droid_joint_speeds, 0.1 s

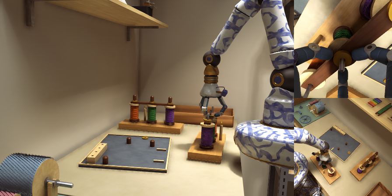R joints 42 12 21 137 -9 33 -25, 334 -113 927, -3 0 -100, 98 20 -2, 34, tips 0 -27 132, 21 12 132, -21 12 131. Torso joints 551. Base. Camera 257 1192 1189, 27 -95 -14, -96 -27 2

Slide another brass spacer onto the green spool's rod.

[0.00, 0.00, 0.00, 0.00, 0.00, 0.00, 0.00, 0.70, 0.000, 0.000, 0.000, 0.000, 0.000, 0.000, 0.000, 0.000, 0.000, 0.000, 0.000, 0.000, 0.00]
